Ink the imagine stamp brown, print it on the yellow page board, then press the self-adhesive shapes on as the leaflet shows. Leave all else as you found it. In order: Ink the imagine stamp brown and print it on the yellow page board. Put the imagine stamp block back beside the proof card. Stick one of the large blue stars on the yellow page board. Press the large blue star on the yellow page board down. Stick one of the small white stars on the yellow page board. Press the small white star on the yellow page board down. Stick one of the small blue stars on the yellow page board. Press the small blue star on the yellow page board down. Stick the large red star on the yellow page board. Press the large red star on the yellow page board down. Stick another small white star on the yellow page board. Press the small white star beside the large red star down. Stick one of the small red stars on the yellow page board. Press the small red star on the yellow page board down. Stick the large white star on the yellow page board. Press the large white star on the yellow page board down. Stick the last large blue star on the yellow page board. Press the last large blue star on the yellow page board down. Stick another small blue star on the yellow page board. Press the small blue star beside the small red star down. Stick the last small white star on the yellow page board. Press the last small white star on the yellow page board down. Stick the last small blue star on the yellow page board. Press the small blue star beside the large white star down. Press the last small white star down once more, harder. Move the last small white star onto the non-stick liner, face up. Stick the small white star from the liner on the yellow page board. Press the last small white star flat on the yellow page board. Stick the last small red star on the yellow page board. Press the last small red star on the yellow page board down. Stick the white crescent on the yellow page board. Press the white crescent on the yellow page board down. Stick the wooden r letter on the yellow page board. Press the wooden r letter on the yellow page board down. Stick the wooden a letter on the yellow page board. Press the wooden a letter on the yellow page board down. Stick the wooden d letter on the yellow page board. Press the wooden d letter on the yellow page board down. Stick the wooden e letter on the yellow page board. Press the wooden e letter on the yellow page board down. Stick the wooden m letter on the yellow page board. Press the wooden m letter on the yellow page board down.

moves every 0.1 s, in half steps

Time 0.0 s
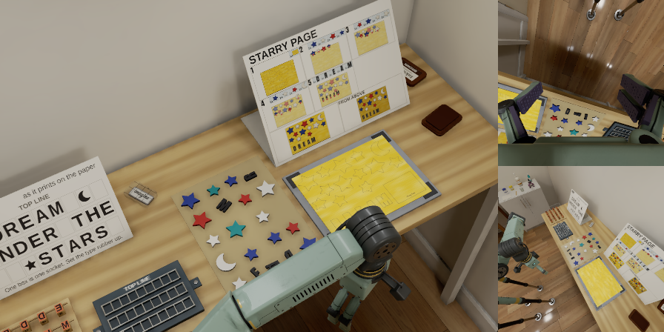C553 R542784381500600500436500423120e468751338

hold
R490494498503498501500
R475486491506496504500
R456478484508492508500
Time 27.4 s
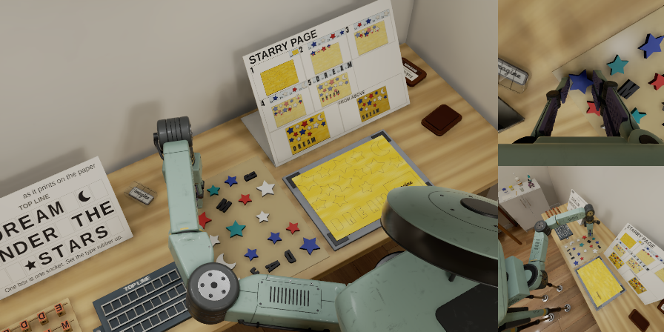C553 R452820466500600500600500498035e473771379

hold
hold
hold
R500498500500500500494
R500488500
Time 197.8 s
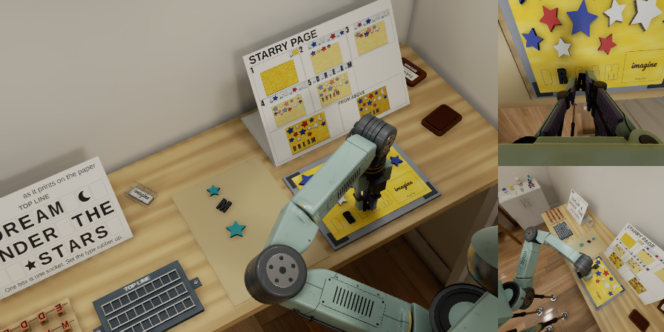C553 R558811455502600501589497545015e503755382

R531520522502476499500e505516537
R515514511502488499500e503508518
R505506502e502502506
R500502500500498500500
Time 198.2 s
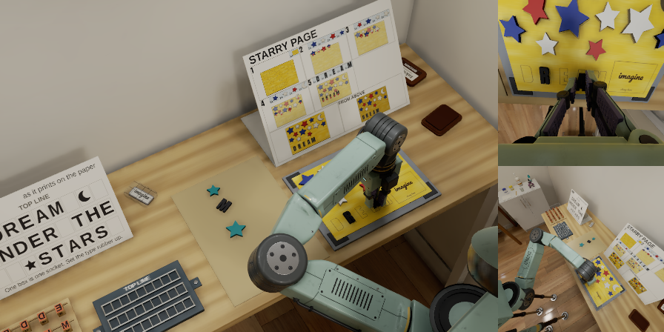C553 R562814458502600502583497555015e503757387

R500500500
hold
R500502500500502500500
R500510500
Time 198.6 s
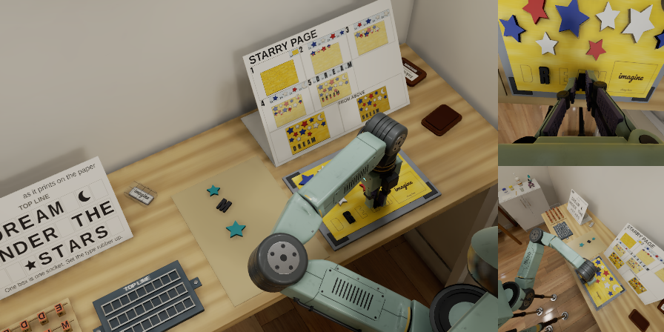C553 R562814458502600502583497555015e504757387

R500514500
R500516500
R500514500
R500510500
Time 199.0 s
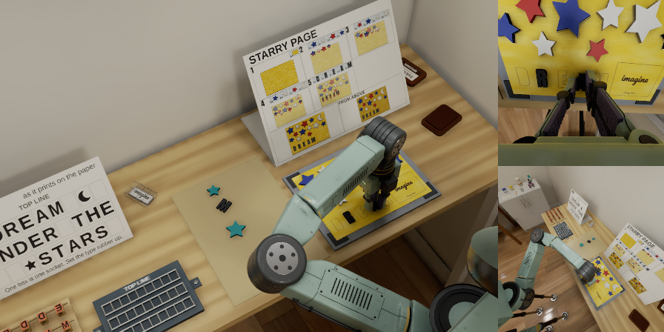C553 R562817458502600502584497555015e503758387

hold
R500502500
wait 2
R500502500500502500510
R500502500500502500509
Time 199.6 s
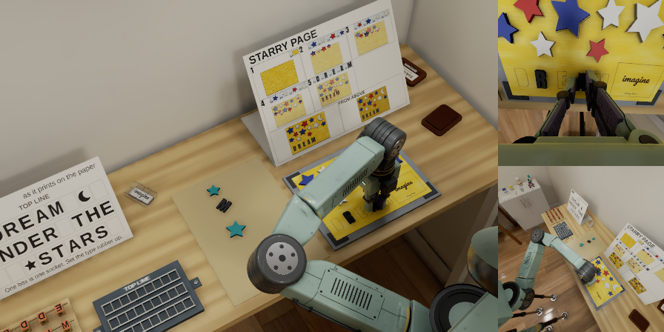C553 R562818458502600502584497554016e503759387

hold
hold
hold
hold
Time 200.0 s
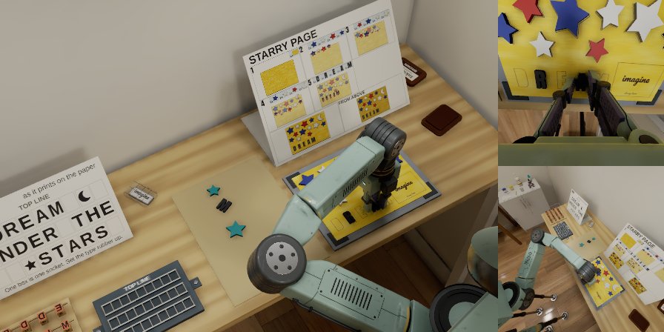C553 R562818458502600502584497554023e503759387

R498494501
R500484500
R506482504501498497500
R521490513505498491500
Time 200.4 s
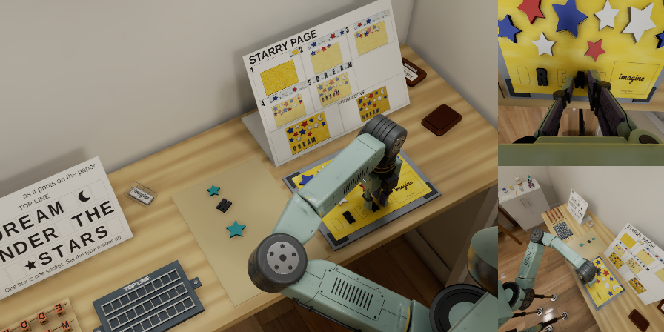C553 R563815459504600502584495555024e503758387

R521502515506500489500
R512512508
R503512501
R500508500502500499500
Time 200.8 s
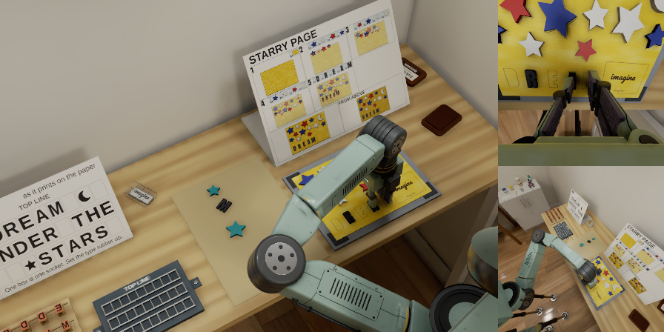C553 R565816460508600505583491554024e503760388

hold
hold
R500498500
R497486499498500501500
R479472487496502506500
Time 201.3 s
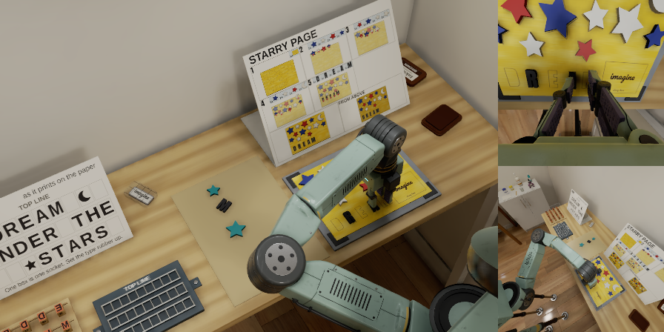C553 R565815460508600505583491554024e503759388

R458466472494502511500
R435472458495502509500
R417482448497504503500
R411492442498504501500e475524409
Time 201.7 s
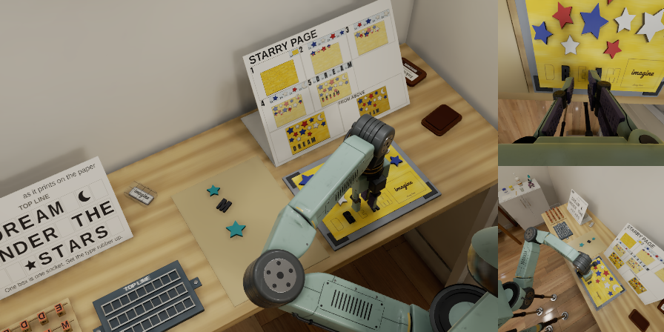C553 R555809453502600502585497553024e501757376

R410496440500504500500
R411500442500506500500
R411502444
R411506442498504501500
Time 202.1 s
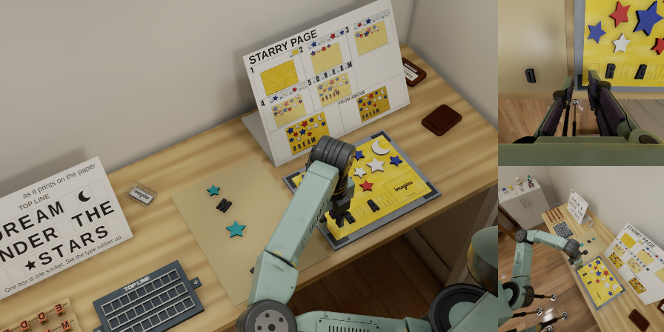C553 R532809439503600502587497550024e497763355

R411508444498504501500
R420512449498504501500e513500427
R437516459e516488439
R455518471
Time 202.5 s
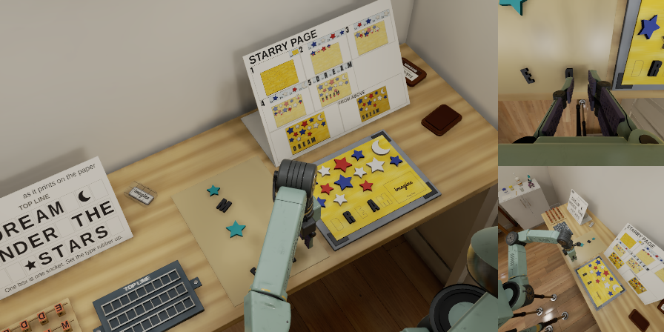C553 R516811429503600501588497547024e499765339

R474516485
R489510494501502502500
R497504497
hold
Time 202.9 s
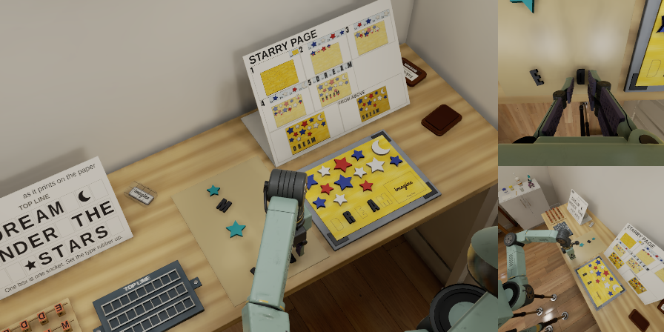C553 R511813426502600502589497546024e500766336

hold
R501510502
R501520502498498501500
R501526502
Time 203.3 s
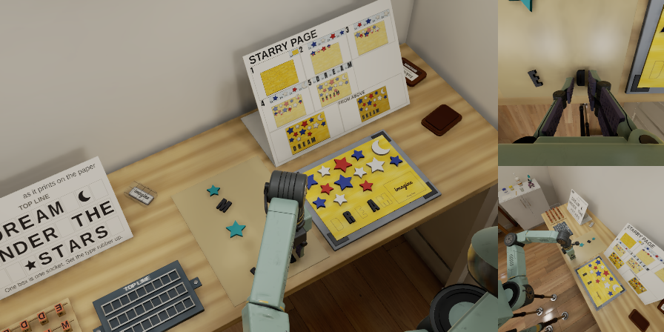C553 R511816426502600501588498547024e500767337

R500524500500500500500
R502516499
R500508500
R500504500
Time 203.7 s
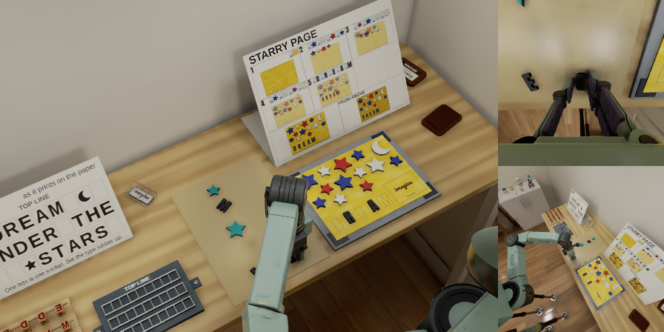C553 R511819426502600501588498547024e499769336

hold
hold
hold
R500500500500500500487
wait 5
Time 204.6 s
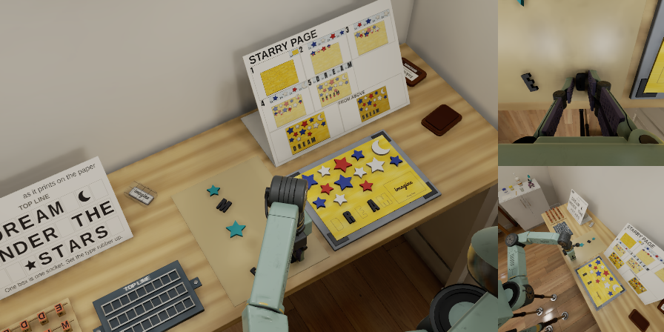C553 R512820426502600501588498547022e499769336

hold
hold
hold
R500500500500500500495
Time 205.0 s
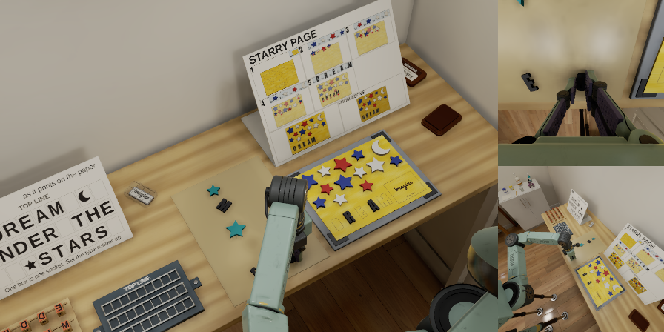C553 R512820426502600501588498547015e499769336

R500494500
R500482500
R503474503500510500500
R509468507500528500500
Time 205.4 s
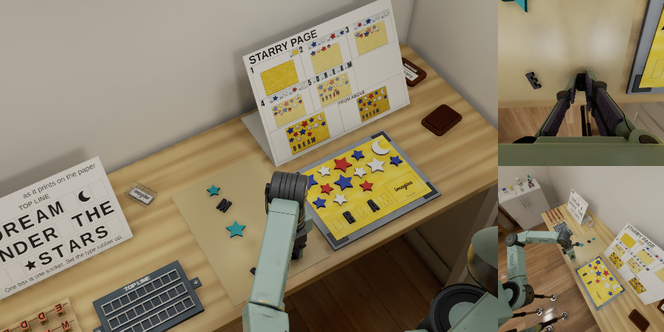C553 R512815427502600501591498542015e499767337

R513472510500544500500
R516478513500556500500
R521486513498564501500e500478522
R521490515500564500500e502476521
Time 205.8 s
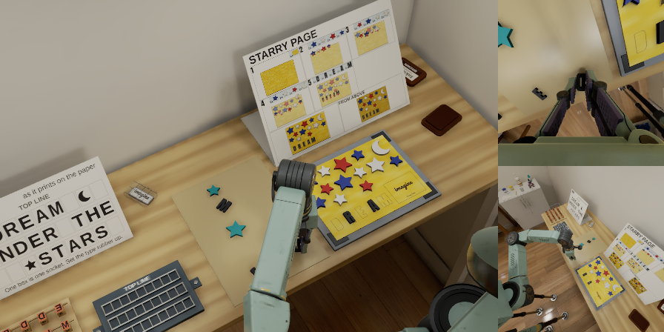C553 R516811429502600500600498500015e499765341

R521490515500566500500
R521492515499566498500
R520494516499566498500e497494523
R521496515500564500500e501480519
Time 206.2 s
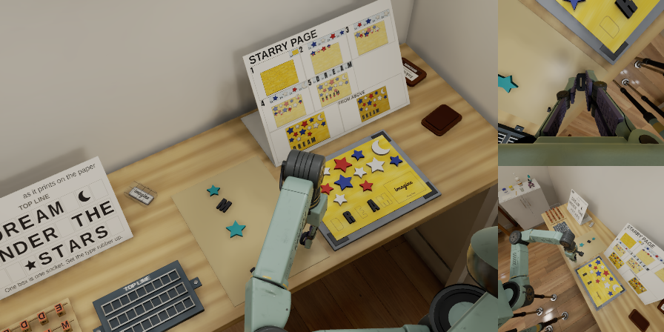C553 R520809433502600499588497452015e498764346

R521496513500564500500e498494520
R521496515502566499500e495508524
R520498516502566499500e499498522
R521498515500564500500e502484521
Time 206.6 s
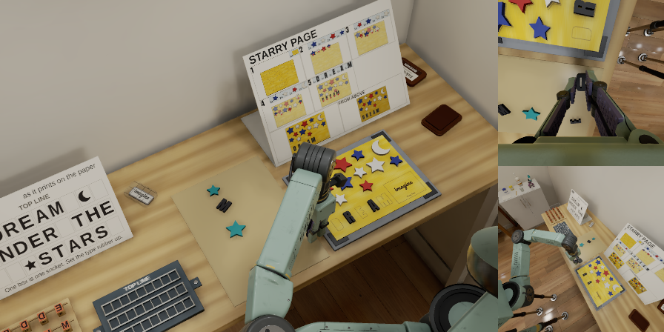C553 R525809436501600498554498416015e498763351

R521498513500564500500e500492522
R519500514500564500500
R520502516500564500500
R521502515500566500500e502488521
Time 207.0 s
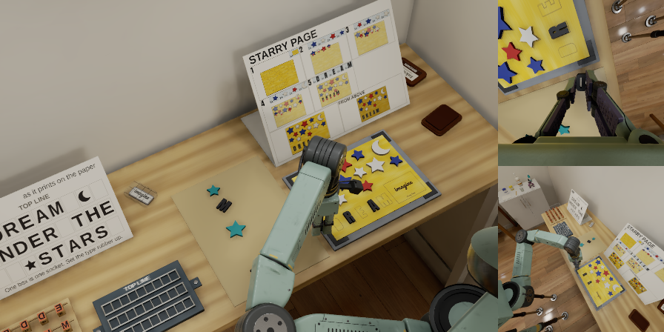C553 R530809439500600498509498400015e497764357

R521502515500564500500e503484518
R521502513500566500500e499502524
R520504516500566500500
R520504516500564500500e500498522
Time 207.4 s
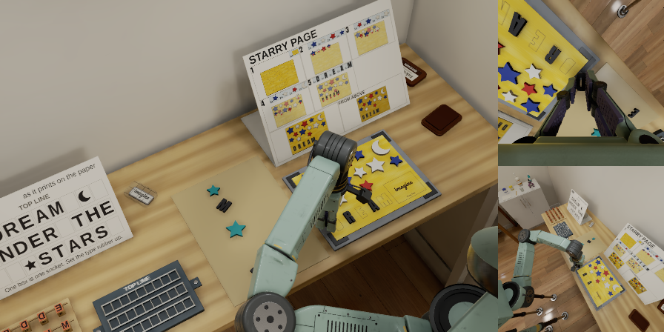C553 R534809442499600498460498409015e497763362

R521506515500566500500e503488518
R521508513500564500500e500502520
R519510514502560499500e497518525
R516510513502552499500e498516520
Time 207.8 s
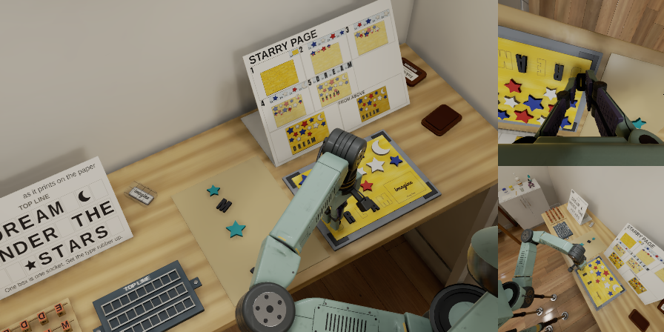C553 R538811445498600499422498437015e497764367

R513512510500540500500e497518519
R509514505500528500500e498514512
R505512502500516500500e499512507
R503506501500506500500e499504503
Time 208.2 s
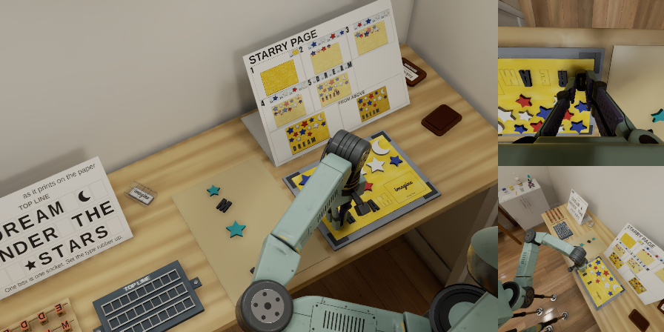C553 R540814446498600499412498452015e497767369

Re501500502
hold
hold
R500504500
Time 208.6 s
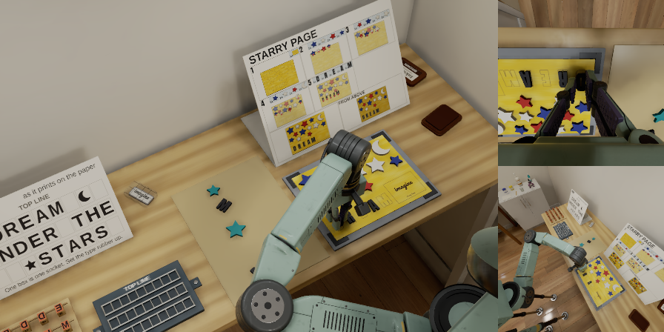C553 R540814446498600499412498452015e497767369

R501512502500502500500
R501516502
R500516500
R500512500
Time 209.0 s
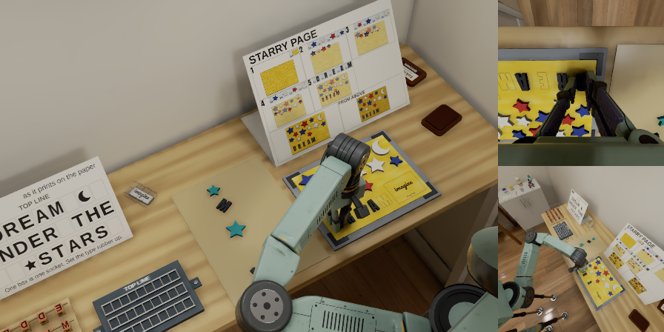C553 R540817446498600499412498453015e497768370

R500508500
hold
hold
R500502500500500500510
R500502500500500500505
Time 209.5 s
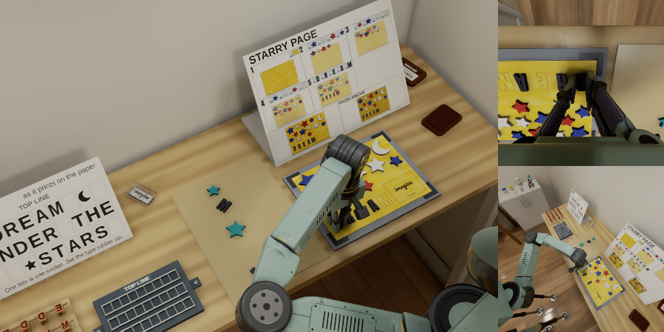C553 R540818446498600499412498453016e497769369

hold
hold
R500494500
R500484500
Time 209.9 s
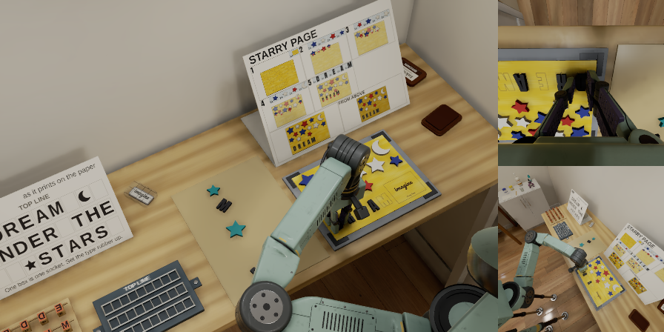C553 R540818446498600499412498453020e497769369

R494482496497500503500
R484490492495500509500
R481502491494500511500
R489512494
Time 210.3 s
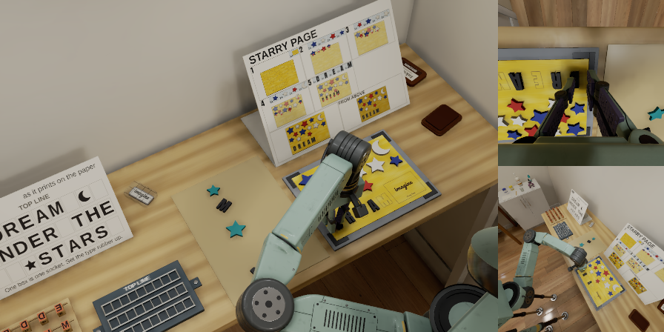C553 R538815445493600496412492453020e497766370

R497512499
R500508500
hold
hold
R500496500
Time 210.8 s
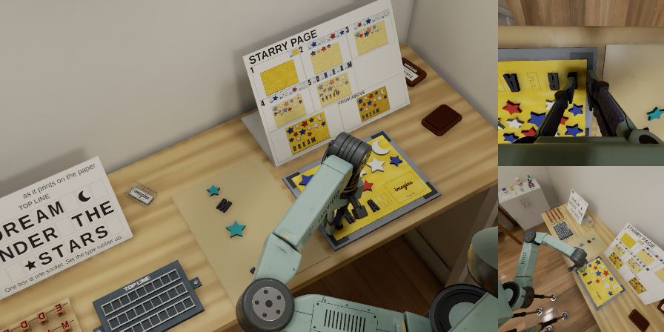C553 R537816445492600496412491453020e497766369

R497486497
R479472485504496494500e504474457
R455464471508492488500e503474420
R431470455505490491500e502492412
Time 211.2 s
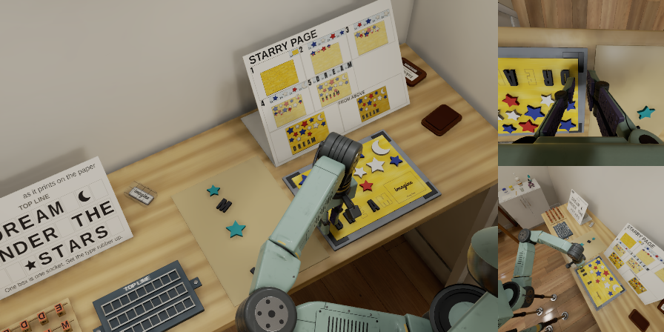C553 R532811442497600499413496451020e498762361

R415482447500488496500
R409492443499486498500
R410498440500486500500e515496418
R407504439501486502500e524480418
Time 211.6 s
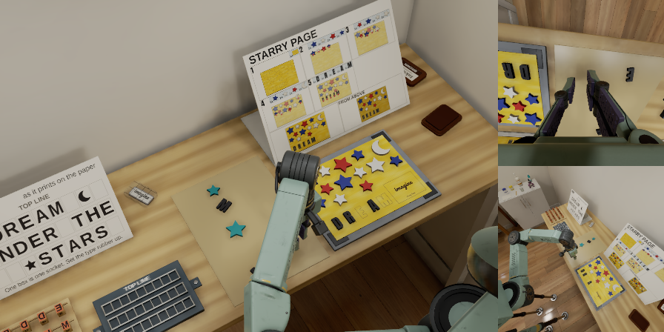C553 R513809429499600499418499442020e499763342

R411508442499486503500e521490432
R422512448498488501500
R434516456498488501500
R456518473
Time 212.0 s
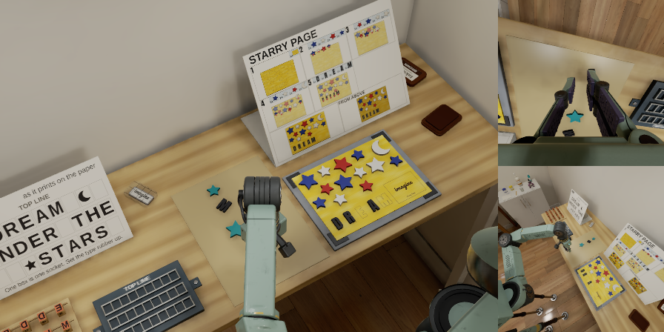C553 R496811418499600499424499435020e502764330

R473518483501496502500
R489512494
R497504499
hold
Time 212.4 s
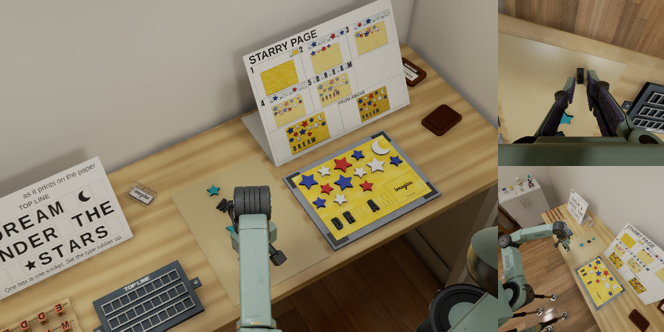C553 R492814416499600499426498433020e503766328

hold
R502510499
R502522499
R499526498499498498500
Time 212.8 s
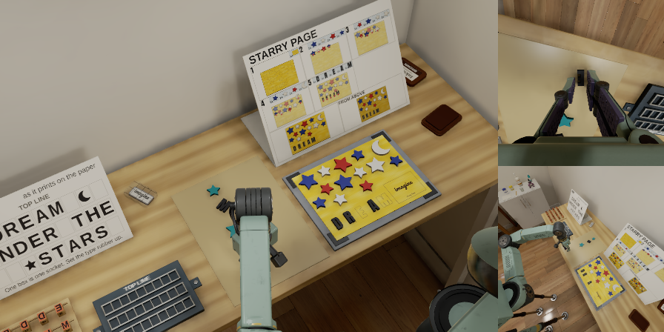C553 R492816416498600499425498433020e503767327

R499522498
R500516500500500500500
R500510500
hold
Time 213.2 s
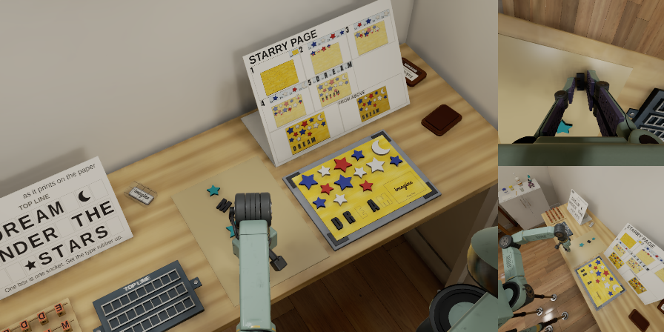C553 R492820416499600499426498433020e502769327

hold
hold
R500500500500500500489
hold
hold
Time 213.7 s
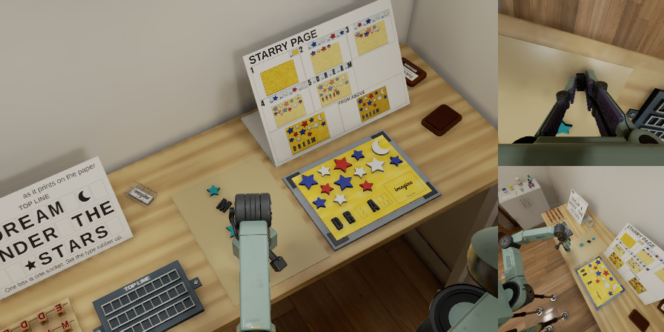C553 R492820416499600499426498433013e502769327

hold
hold
R500500500500500500496
R500494500
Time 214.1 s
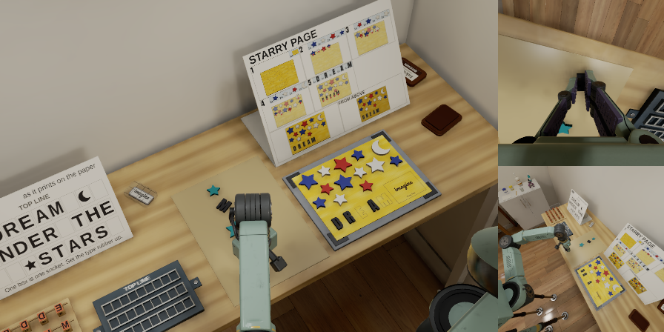C553 R492820416499600499426498433012e502769327

R501482502
R512470508
R529464518500502500500
R553466532500506500500
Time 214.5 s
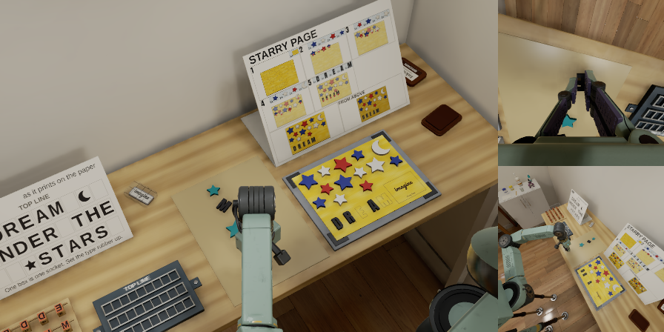C553 R494815417499600499426499433012e502765329

R573474545500508500500
R585482553500510500500
R589486556500510500500
R588492554499510498500
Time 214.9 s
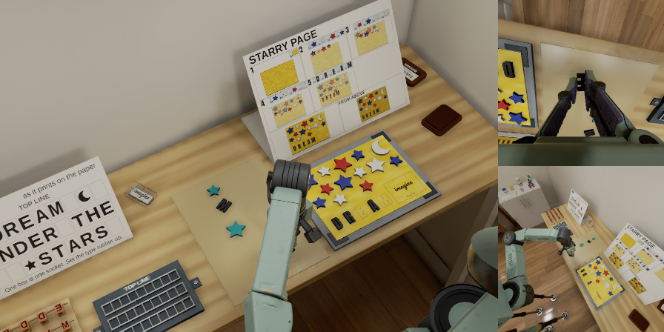C553 R510810427498600499422498438012e500760341

R588496554499510498500e493478570
R589498556502510499500e497478575
R589500556502510499500e500480578
R589504556501510497500
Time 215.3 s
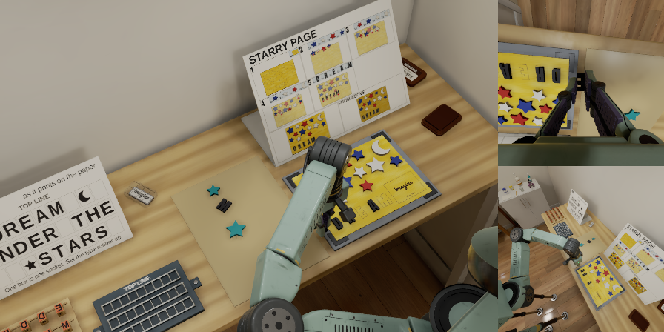C553 R532809440498600499417498445012e500755358

R586508555501510497500
R583510552500508500500
R570514542500508500500
R553516532502506499500
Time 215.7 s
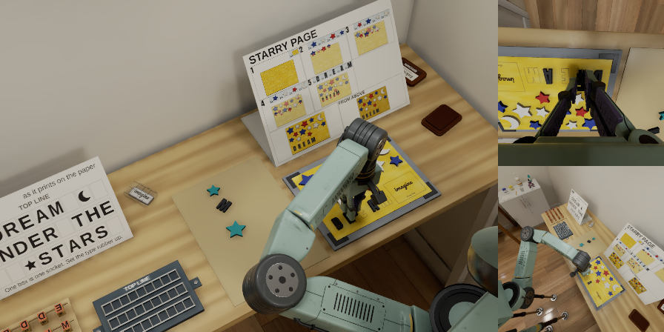C553 R550811451498600498413497451012e502753376

R533518521502504499500
R515514511
R506508504
hold
